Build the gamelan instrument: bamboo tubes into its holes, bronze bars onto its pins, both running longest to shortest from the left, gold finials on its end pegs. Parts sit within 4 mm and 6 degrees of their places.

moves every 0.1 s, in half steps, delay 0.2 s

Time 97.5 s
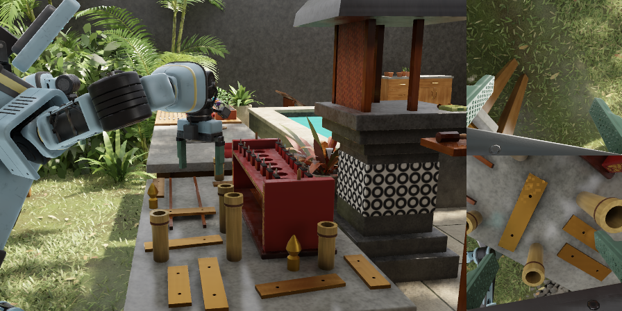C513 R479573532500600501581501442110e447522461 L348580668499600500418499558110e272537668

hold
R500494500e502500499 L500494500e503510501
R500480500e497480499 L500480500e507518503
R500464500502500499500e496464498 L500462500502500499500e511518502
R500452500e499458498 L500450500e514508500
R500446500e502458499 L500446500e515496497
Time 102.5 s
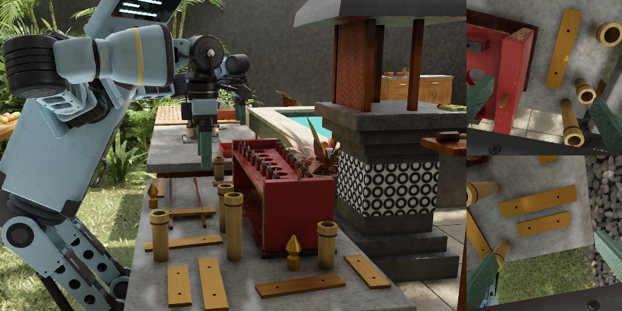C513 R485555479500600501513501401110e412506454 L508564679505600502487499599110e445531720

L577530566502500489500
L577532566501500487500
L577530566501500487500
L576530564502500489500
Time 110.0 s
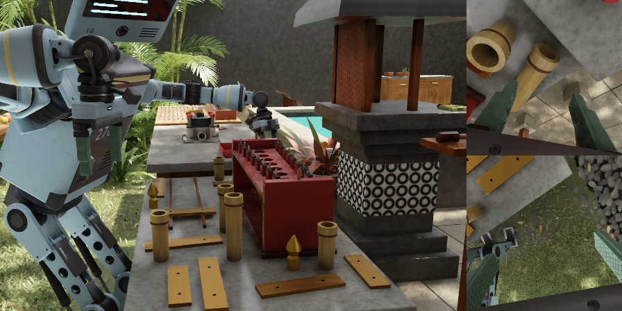C513 R434555467501600501478501403110e357506468 L539600723518596479575500566060e453541737

L495518511501524497500
L495514506500514500500
L498506501500506500500
L500500500500502500500
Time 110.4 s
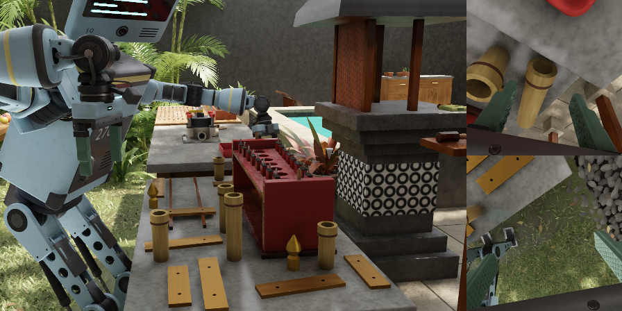C513 R434555467501600501478501403110e357506468 L538606726514596474589500545060e454542735

hold
hold
L501516494501500502500
L501532487
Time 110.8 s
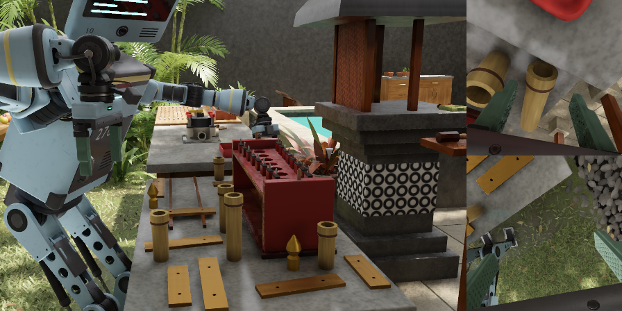C513 R434555467501600501478501403110e357506468 L537607727513595473591500541060e455543735

L503544483
L505550482503500501500
L505550482
L505546487
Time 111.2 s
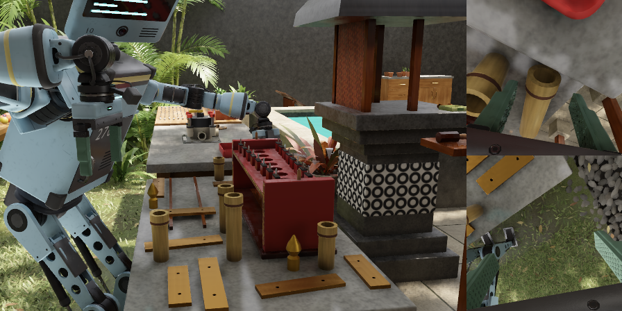C513 R434555467501600501478501403110e357506468 L538613725512596474591500541060e456545733

L504534492
L503522493
L501510497
hold
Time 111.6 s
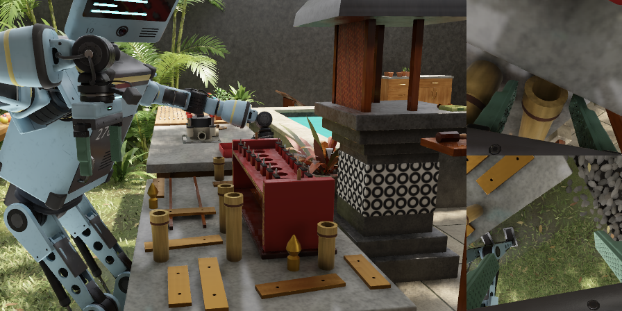C513 R434555467501600501478501403110e357506468 L539622722511596475591500541060e458549730

hold
L500500500500498500460
L500500500500498500460
L500500500500500500460
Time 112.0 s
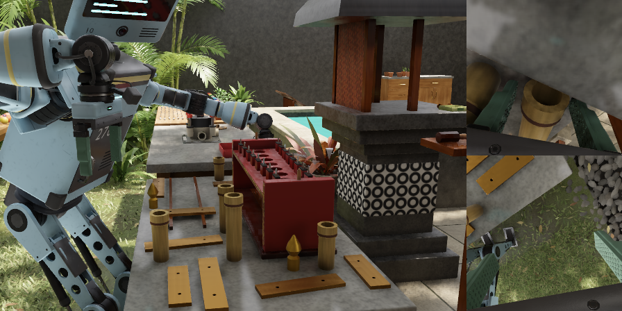C513 R434555467501600501478501403110e357506468 L539624721512596475591500541060e459550730

L500500500500500500490
L500498500500500500490
L500484500500500500490
L501466502
L501450502
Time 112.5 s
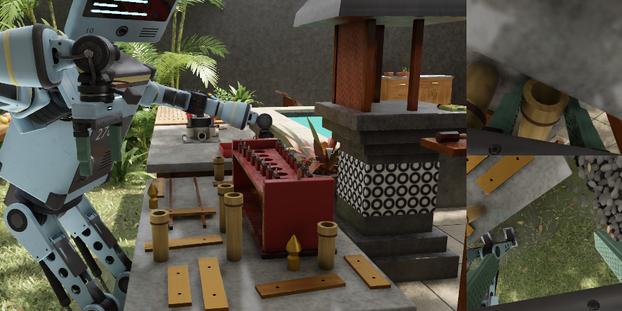C513 R434555467501600501478501403110e357506468 L539624721512596475591500542045e458550730

L501438497
L499434498
L500434500
L494436499501502502500e495470511
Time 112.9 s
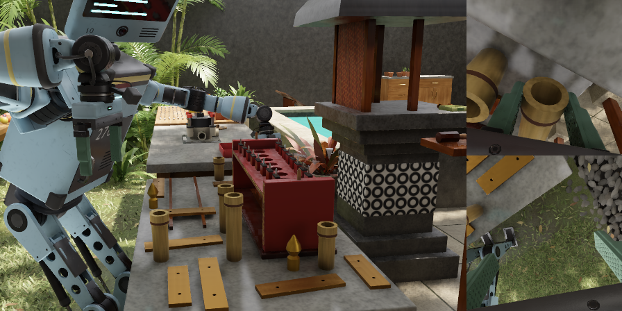C513 R434555467501600501478501403110e357506468 L539614721512596475591500542045e457546732

L489436495504504502500
L475444493511508505500
L459454490518514509500
L448460488524516510500
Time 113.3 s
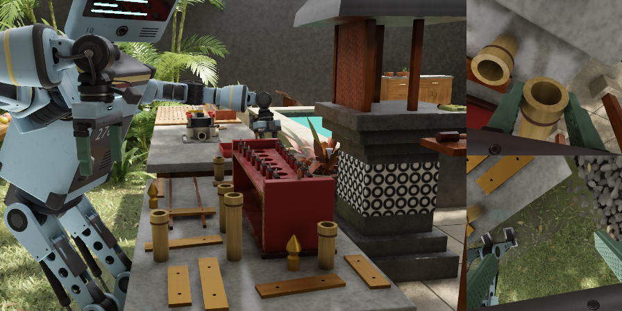C513 R434555467501600501478501403110e357505468 L538600721511597476591500541045e455540735

L444464485528518510500
L443464484528518510500
L443464484528518510500
L441468482530518508500
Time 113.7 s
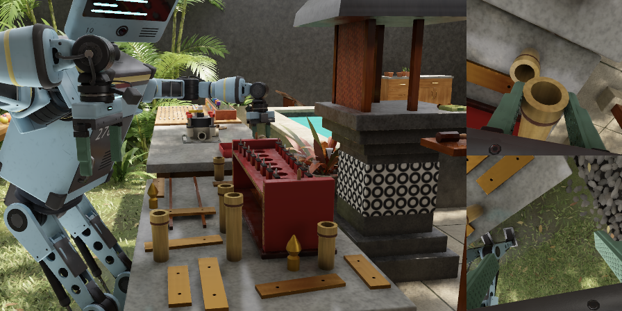C513 R434555467501600501478501403110e357505468 L527591718503600493595499530045e450536739

L439472479532518507500
L436478474531518506500
L433484471529518504500
L431488467529518504500
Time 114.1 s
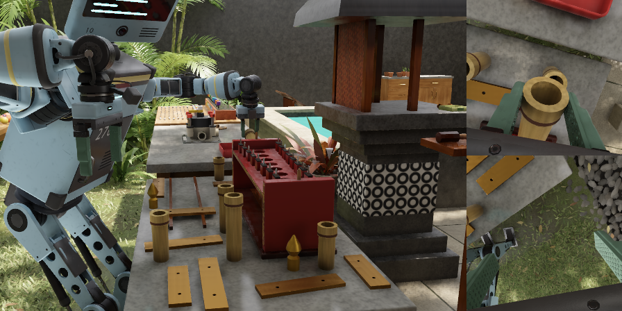C513 R434555467501600501478501403110e357505468 L514583714498599517599499516045e447534741

L435492465529518504500
L446496471524514503500
L460496477518510502500e509496496
L465496478514510503500e513486494
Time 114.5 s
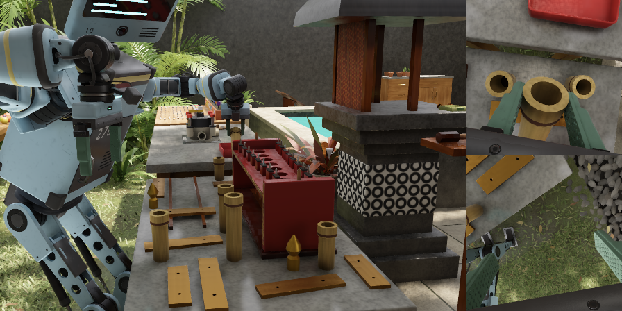C513 R434555467501600501478501403110e357505468 L499580707500592539600499502045e446533741

L468496478514510500500e516472491
L466496479514510500500e516462491
L465496478514510500500e521460485
L464496479517508500500e528460481
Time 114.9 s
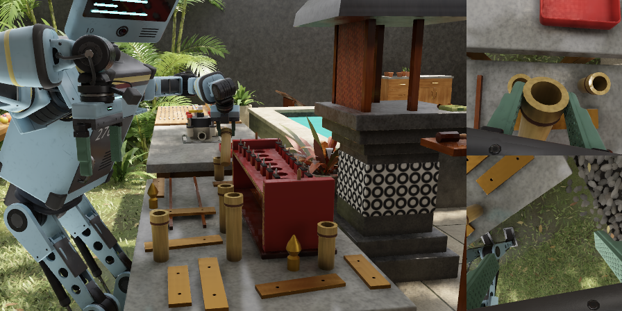C513 R434555467501600501478501403110e357506468 L491579703503586551600499494045e449531740

Re498498501 L465496473519510499500e539452468
L464496459523514499500e562442442
L469494444529516497500e588438410
L481496430530518494500e600440377
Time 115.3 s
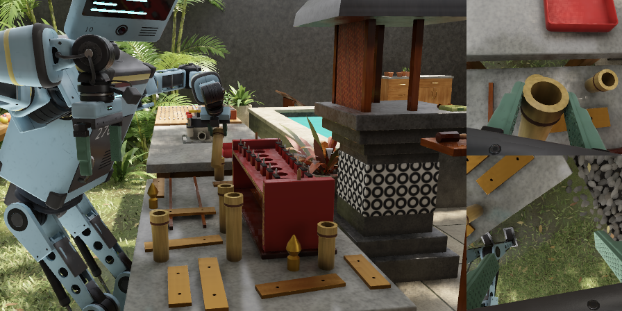C513 R434555467501600501478501403110e357505468 L484578697509579561599500486045e455521735

L496500420530518494500e600454349
L509498414529518492500e586468339
L517500408528518491500e566474328
L517502405528518491500e544486321
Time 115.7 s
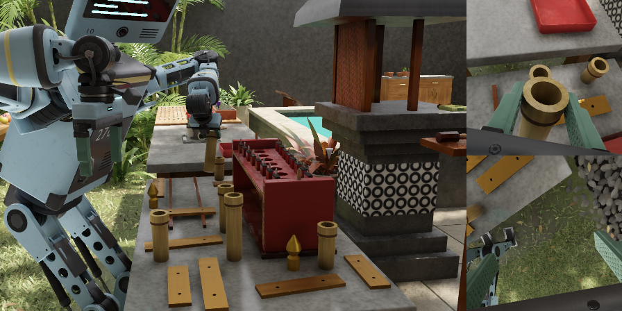C513 R434555467500600501478501403110e357505468 L479578683521562575596500473045e475509710

L517502408528518491500e523492329
L517506415525516490500e505498346
L513516430519514489500e494508368
L508536455513510494500e490512398
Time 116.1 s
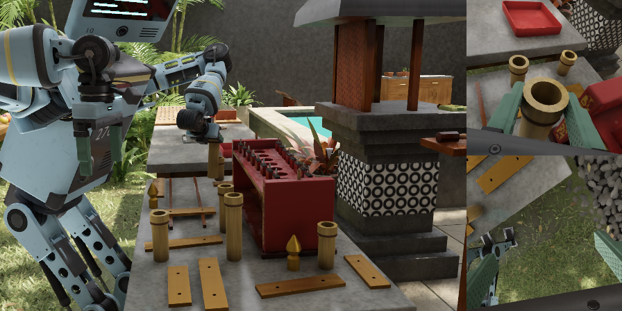C513 R435555467500600501478501403110e357505468 L483578663536542583592500460045e486505672

L504550478e487510421
L503546493500502500500e489512445
L500532500
L500516500
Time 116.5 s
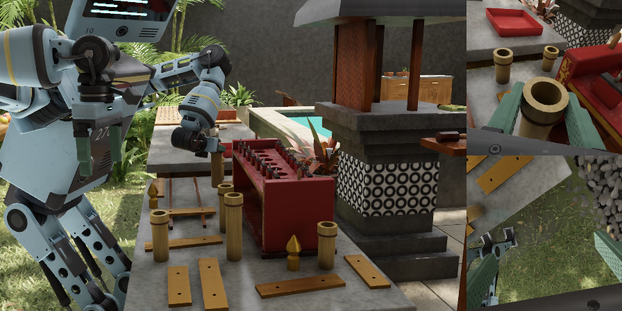C513 R434555467501600501478501403110e357505468 L485585652544531584589500454045e484507648

hold
hold
hold
L500504500503500501500
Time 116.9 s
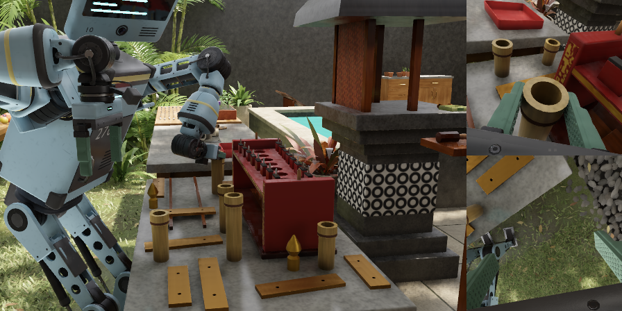C513 R435555467501600501478501403110e357505468 L485589652544532584589500453045e483509644

L500508500
L500510500
L500510500
L498510501
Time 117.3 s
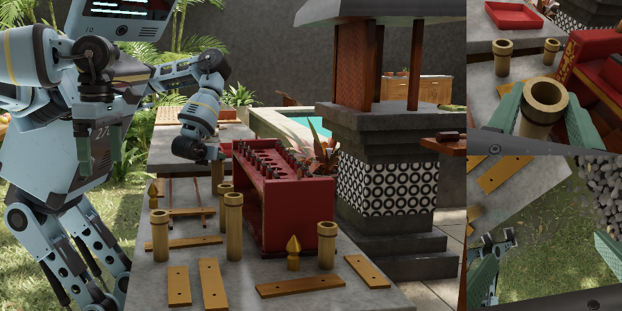C513 R434555467501600501478501403110e357505468 L485590652544531584589501454045e483510644

L500510500500500500525
hold
L500500500
hold
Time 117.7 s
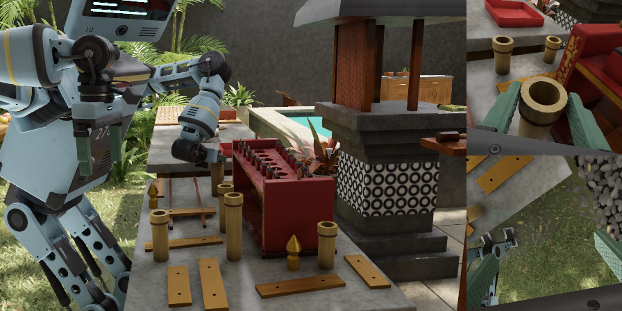C513 R434555467501600501478501403110e357505468 L485592652544531584589501454052e484512643

L500496500
L499486498
L497474495
L497464492
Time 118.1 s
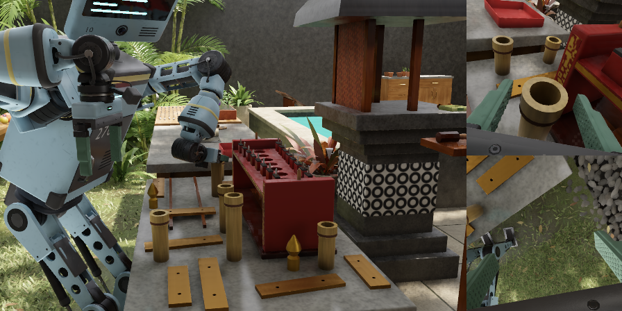C513 R434555467501600501478501403110e357505468 L485592652544531584589501454070e484512643

L497460492498500501500
L498470497493504505500
L500486500487506509500
L503496501479508512500
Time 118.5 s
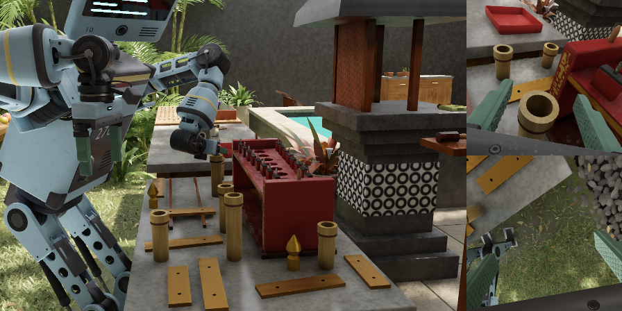C513 R434555467501600501478501403110e357505468 L485584650544532584588501453070e483506645

L503500501474510515500
L503502501473510517500
L503502501474510518500e496472568
L503500501472512519500
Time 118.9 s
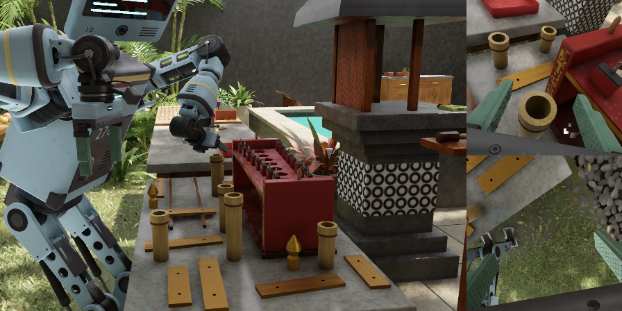C513 R434555467501600501478501403110e357505468 L485583651545550574585502447070e483499655

L503500501472512519500
L502500499472512519500e492496591
L500500500473512521500e493516602
L500498500473510521500e490528604
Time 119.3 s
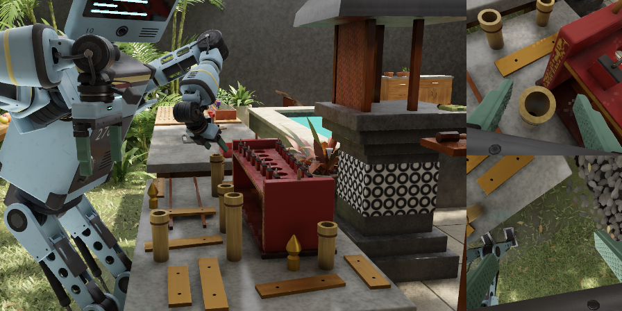C513 R434555467501600501478501403110e357505468 L485583651543568559580501440070e481494671

L500500500473510521500e484532601
L500500500476510521500
L500498500476512521500
L499496498474512523500
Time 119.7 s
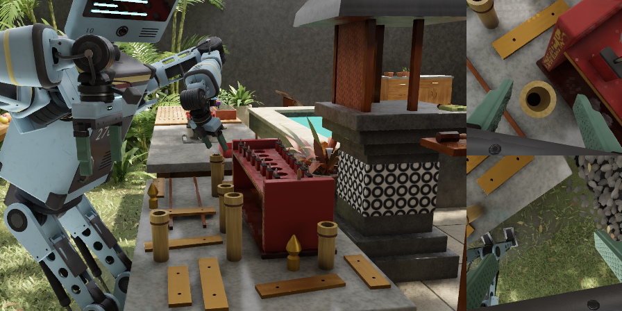C513 R434555467501600501478501403110e357505468 L485583650535585540575501434070e479499694

L497496499475510524500
L498498501477510523500
L499496498477512523500
L497496499478510525500
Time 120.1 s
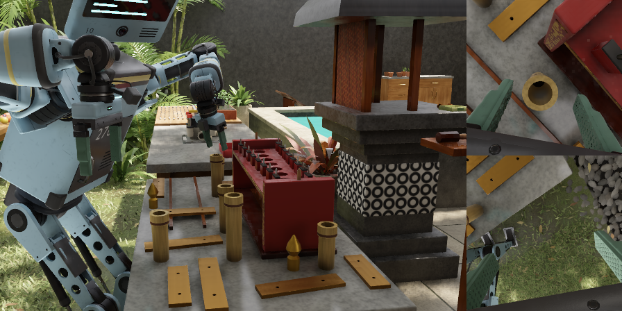C513 R434555467501600501478501403110e357505468 L485583651519596519568501427070e473502711

L497496499480508521500
L497496499486508515500
L500496500491504511500
L500498500
